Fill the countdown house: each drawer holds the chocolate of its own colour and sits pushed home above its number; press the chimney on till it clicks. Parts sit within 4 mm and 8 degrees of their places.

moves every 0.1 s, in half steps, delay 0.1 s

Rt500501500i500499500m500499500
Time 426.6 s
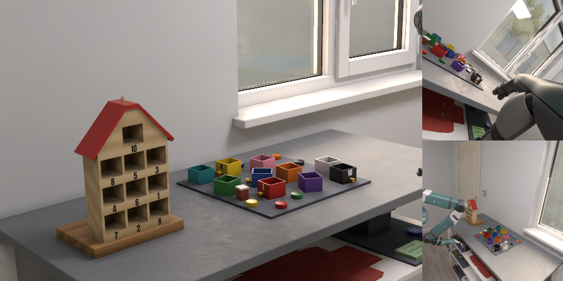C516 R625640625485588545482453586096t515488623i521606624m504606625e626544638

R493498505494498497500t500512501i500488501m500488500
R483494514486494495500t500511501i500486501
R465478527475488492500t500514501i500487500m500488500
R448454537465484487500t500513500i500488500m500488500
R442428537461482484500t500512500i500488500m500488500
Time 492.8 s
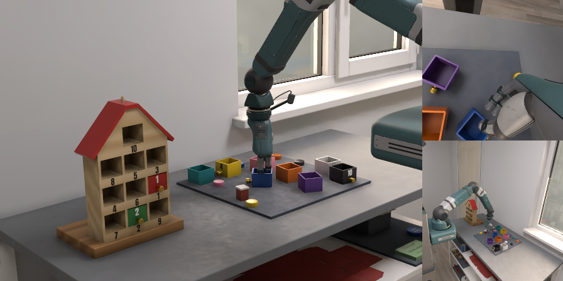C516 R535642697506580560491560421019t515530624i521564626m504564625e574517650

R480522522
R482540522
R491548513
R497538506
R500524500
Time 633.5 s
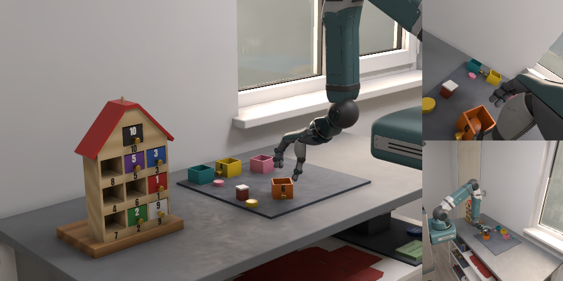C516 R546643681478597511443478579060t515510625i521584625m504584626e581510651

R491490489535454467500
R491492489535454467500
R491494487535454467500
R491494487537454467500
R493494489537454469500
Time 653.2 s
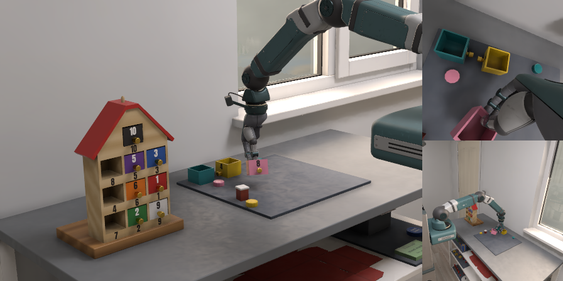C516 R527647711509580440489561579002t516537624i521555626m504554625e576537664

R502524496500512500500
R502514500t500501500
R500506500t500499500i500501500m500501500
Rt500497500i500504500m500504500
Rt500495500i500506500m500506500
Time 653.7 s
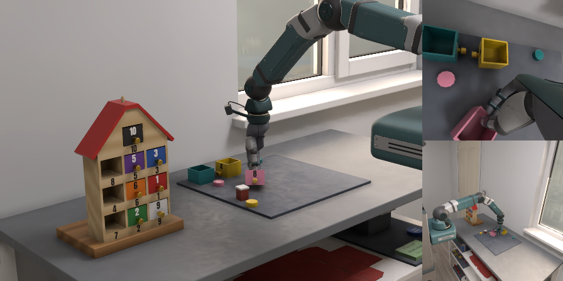C516 R527653710501580439499561580003t516537624i521556626m504554625e575539665

Rt500489500i500511500m500511500
Rt500491500i500508500
Rt500496500
R500496500t500507500i500495500m500496500
R500476500t500507500i500495500m500496500
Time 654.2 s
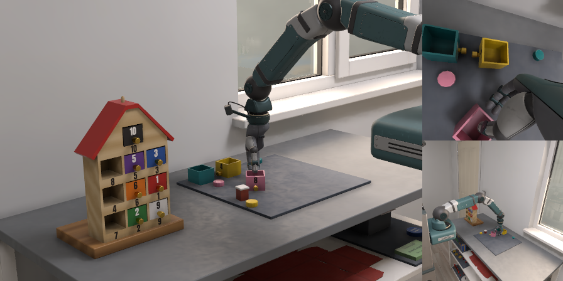C516 R527653710501580439499561580024t515527624i521566625m504566625e575539665

R500452500t500506500i500494500m500496500
R492420501506498505500t500505500i500494500m500496500
R480402502513496511500i500494500m500496500
R458414502528492523500t500504500i500494500m500496500
R436444502541486536500t500504500i500494500m500495500
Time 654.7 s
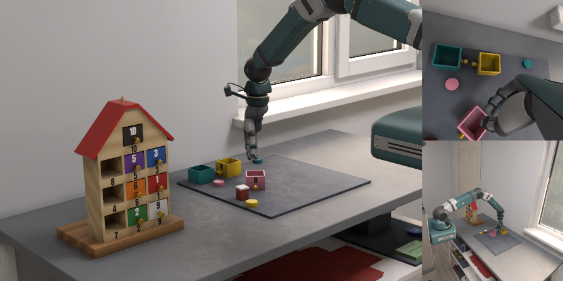C516 R525637710498582443496556582008t516536624i521558626m504559625e578527661

R421490503550484543500t499504500i500494499
R417530502552484545500t499505500i500496499m500495500
R430558501544488540500m500495500
R448568499533492531500t500502499i500498500m500499500
R470558499520496520500t501502499
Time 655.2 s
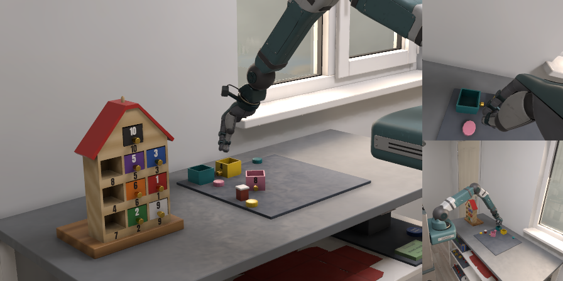C516 R505637713471593479471512595000t515541625i521552626m504552625e575521654

R488538499509498509500t501502499m500501500
R498520500
R500508500
hold
hold
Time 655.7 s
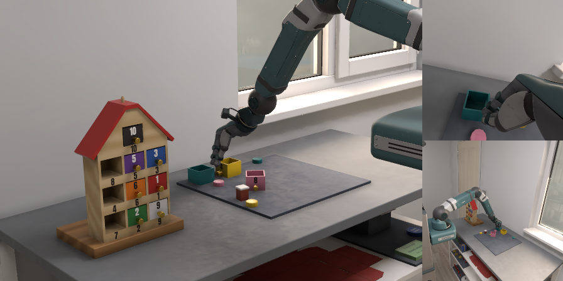C516 R500646713463592487468500595000t515541624i522551626m504553625e571529656

R502502482500498500500
R501508468500496500500
R501526470
R502542480502498500500
R501540492
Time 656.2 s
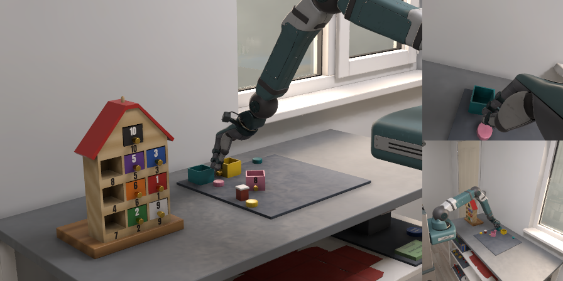C516 R501649707463592486466500594000t515541624i522551626m504553625e569531655

R500528498500500500500
R498514498
R500504498
R504502496
R509502493
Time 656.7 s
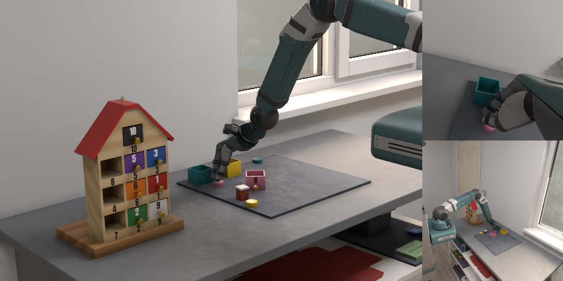C516 R501654707463592487466500594000t515541624i522551626m504552625e568533655

R515502485
R518502482
R515502485
R509502491
R505502494
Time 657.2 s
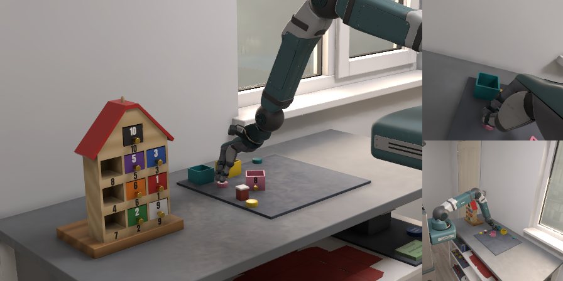C516 R504654703463592487466500594000t515541624i522551626m504552625e569531655

hold
hold
R500502500
hold
hold
R502478500
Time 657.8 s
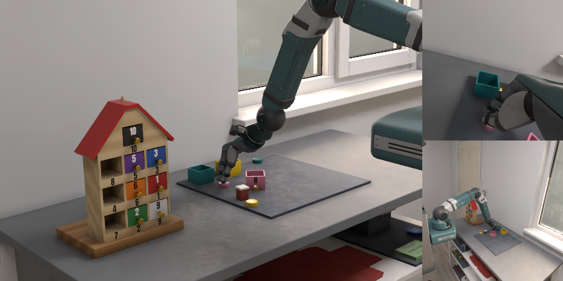C516 R505654703463592487466500594000t515541624i522551626m504551624e569531655

R508456501502502502500t500497500i500507501m500506501
R524450504509504509500t500487501i500513501m500513501
R536460505513506513500t500483500i500520500m500517500
R527488507509504511500t500483500i500517499
R512512503506502505500i500511498m500510499
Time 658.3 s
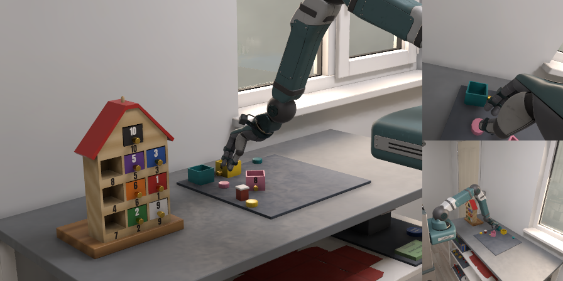C516 R510645704456590494469491595028t515525625i521568626m504568625e573523654

R504516500m500505500
hold
hold
hold
R482506500500498500500
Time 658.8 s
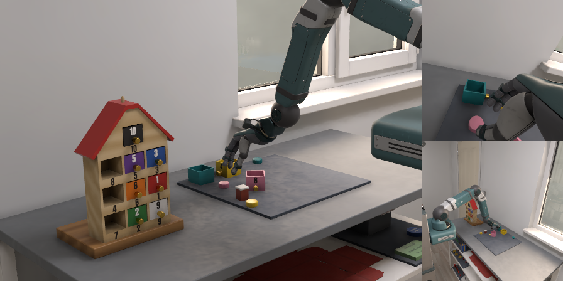C516 R511647704456589495469490595037t515520625i521573625m504573625e573525655

R466516499500496500500
R468534499
R480546498500498500500
R492542499
R498528500
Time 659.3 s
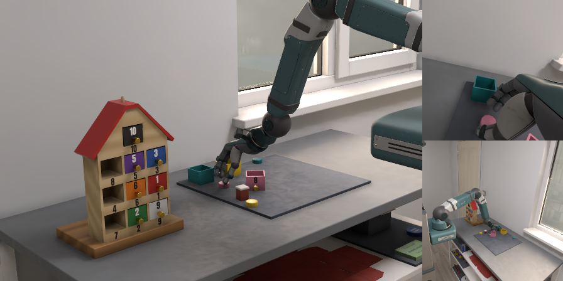C516 R504656704456589493466490594038t515520625i521573625m504573625e569534656

R500514500
hold
hold
Rt500507500i500496500m500495500
hold
Rt500507500i500496500m500495500
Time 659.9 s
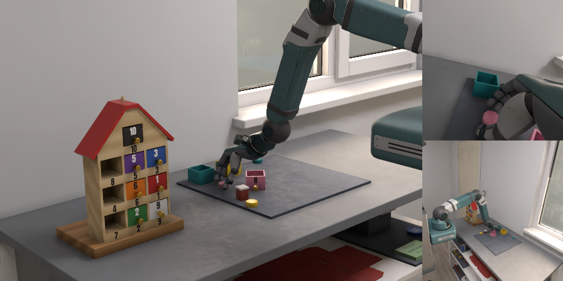C516 R504657704456589494466490594032t515523625i521571625m504570625e568535656

Ri500496500m500496500
Rt500502499i499500500m500499500
Rt500505498i500499499m500499499
R500496500i500499500
R502484500t500505499m500497499
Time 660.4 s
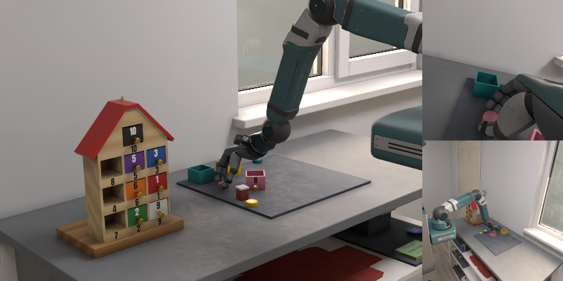C516 R504657704456589494466490594024t515528624i521567625m504568625e568535656

R506468499t500503500
R520450498500502500500
R541440496500504500500
R565446492500508500500i500499499m500496499
R581460490500510500500
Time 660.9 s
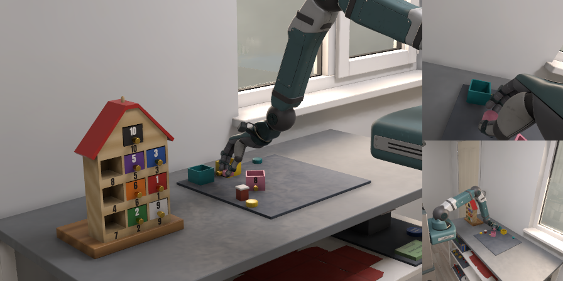C516 R509647704455589495468490594023t515529624i521566625m504568625e572525655

R575480491500510500500
R559498492498508500500
R535510495
R514514499
R504512500
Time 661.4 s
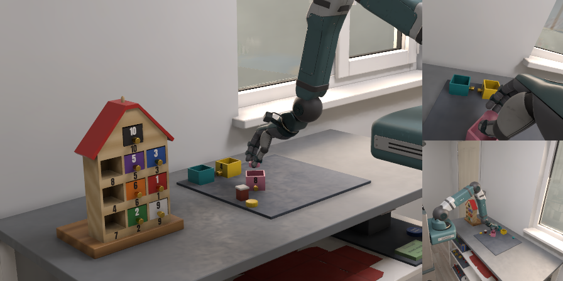C516 R526643702455589498475490596023t516529624i521565624m504568625e579517655

R500504500500500500500
R500500500
hold
hold
R502506500
R502512500
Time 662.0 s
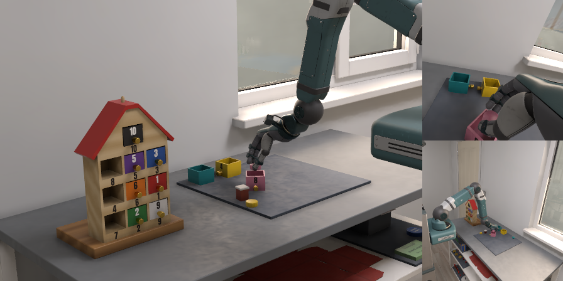C516 R526644702455589498475490596023t516529624i521565624m504568625e579518656

R500512502t499504499i500500501
R500510502t499503499m500497499
Rt500501500i500499500m500499500
Rt500499500i500501499m500501500
Rt500497500i500504499m500503500
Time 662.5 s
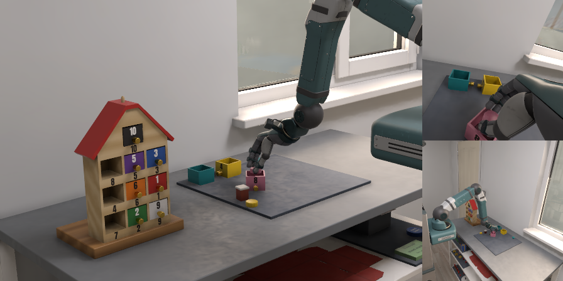C516 R527647702455589498475490596023t515528624i521565625m504568626e578520657

Rt500495500i500506500m500505500
Rt500493500m500505500
Ri500503501m500502500
Ri500502501
R502500500t500494500i500507501m501504500
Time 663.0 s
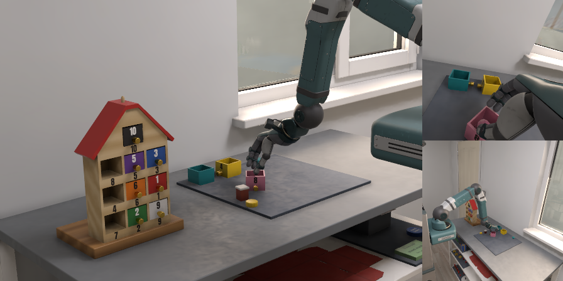C516 R527647702455589498476490596036t515522624i521571624m504574626e578520657

R516498504500502500500t500488500i500512501m501511500
R527496507500506500500i500511500
R527494507
R522494506500504500500
R512498503
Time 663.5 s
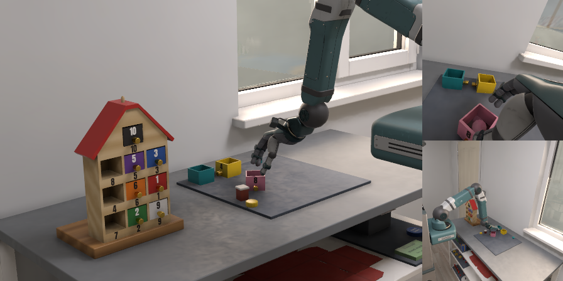C516 R532646703455589499478490597059t515510624i521584625m504584626e581519658

hold
hold
hold
R486498519
R472502538
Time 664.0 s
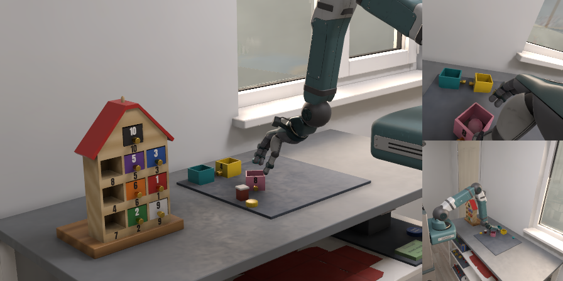C516 R531646705455589500479490597060t515509624i521584625m505584626e581519658

R470520541
R475534536
R484534523
R495528508
R500516502
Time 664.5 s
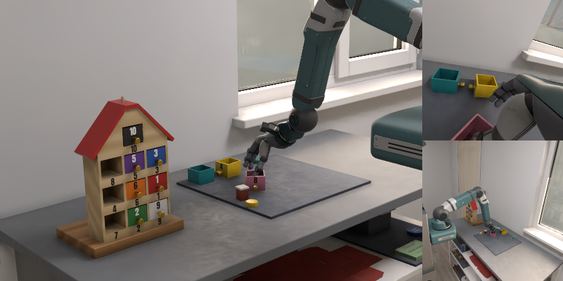C516 R525652712455589499479490597060t515509624i521584625m505584626e578526661

R502506500
hold
hold
R498502500t499500500
R496502498
R496502498
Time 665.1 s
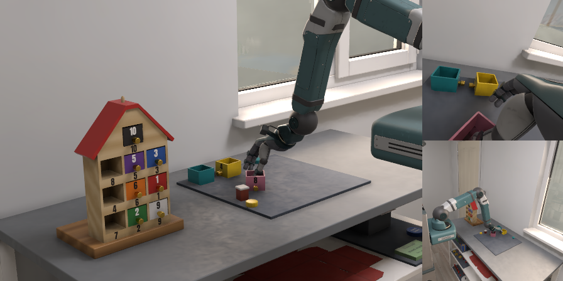C516 R525653712455589499479490597060t516509624i521584625m505584626e578528662

Rt498500500
R500500500
R500498500
R502490500
R504478498
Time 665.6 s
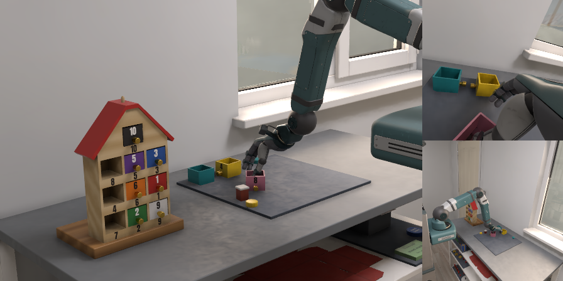C516 R525652712455589499479490597060t514509624i521584625m505584626e578527661

R511466493t501500500
R516460483
R525474470
R532490461
R527500468
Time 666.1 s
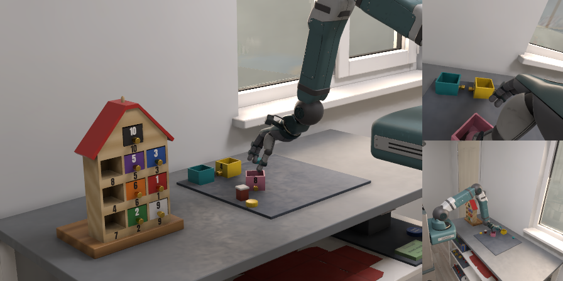C516 R529645707455589500479490597060t515509624i521584625m505584626e580520659

R516502481
R507502491
hold
hold
R500500500
R500500500500498498500
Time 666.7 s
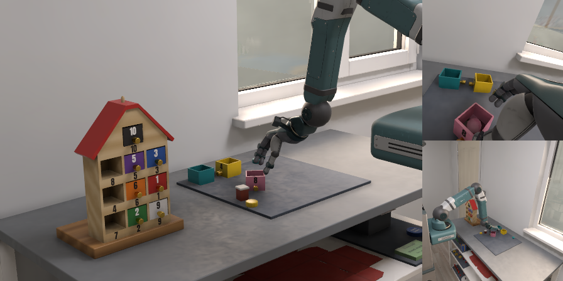C516 R533646703455589499479490597060t515509624i521584625m505584626e581518658

R498494498505492494500
R494488495511484487500
R493486493520470478500
R489488491529460471500
R487488489531456467500
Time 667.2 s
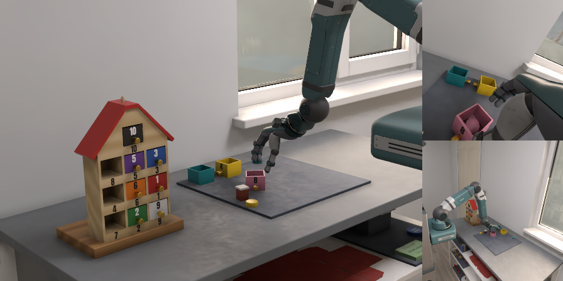C516 R532644702467594504462483591060t515509624i521584625m505584626e581516656

R487490487531454467500
R487490485533454467500
R487492485533454467500
R487492485533454467500
R487494485535454467500
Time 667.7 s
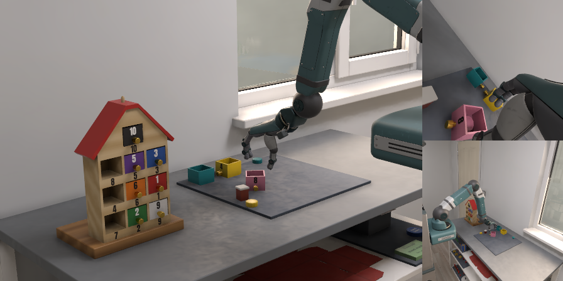C516 R529641700493596528419479554060t515509624i521584625m505584626e579513651

R489494485535454467500
R491496485535456467500
R491496487533458471500
R491502487529464475500
R495526491522472480500
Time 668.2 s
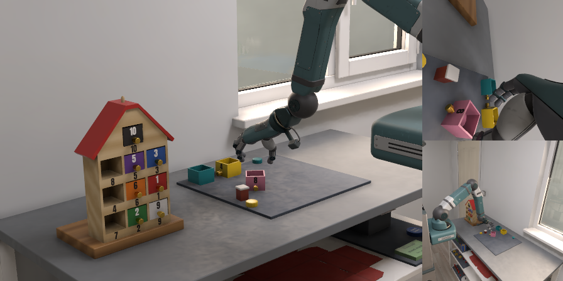C516 R527640697502583556401494512060t515509624i521584625m505584626e576512648

R497550494515480487500
R496564496509490493500
R498566498
R500548498
R500530498t500505500i500495500m500495500
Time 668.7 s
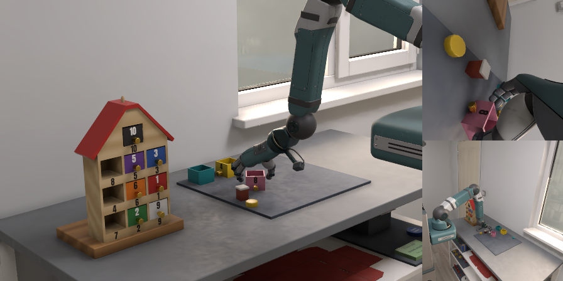C516 R527653696502578562400500503060t515509624i521584625m505584626e571523651

R500514498500500500500
Rt500505500i500495500m500495500
Rt500504500i500495500m500494500
Rt500504500i500495500
Rt500501500i500499500m500499500
Rt500507499i500498499m500499499
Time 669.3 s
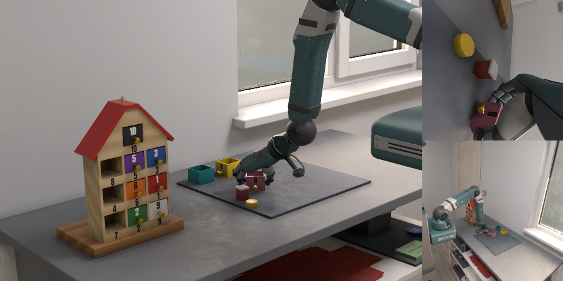C516 R527656696502578563400500503049t515513624i521577625m505577626e569526653

Rt501513498i500494499m500498498
Rt501514498i499493499m500496498
Rt501514498i499491499m500494499
hold
hold
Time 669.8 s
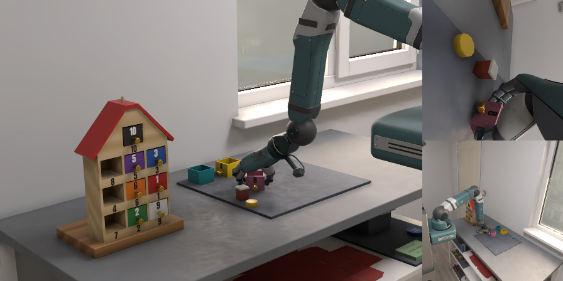C516 R527656696502578562400500503047t516516624i521578625m504578625e569526653

R500486500i500491499
R499470494
R495454471500494500500
R487444447500490500500
R479442422500484500500
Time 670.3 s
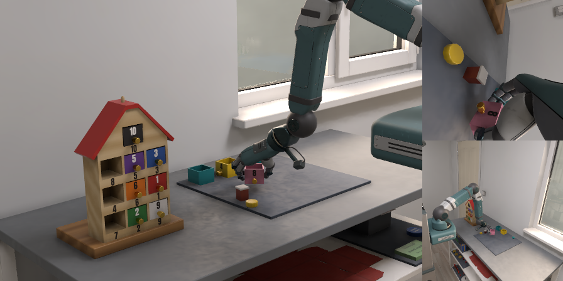C516 R525647690499578563400500499047t516515624i521578625m504578625e571518647

R473444405500480500500
R470448395500476500500
R468452392500476500500
R464454392500474500500t500513498
R460456392500474500500
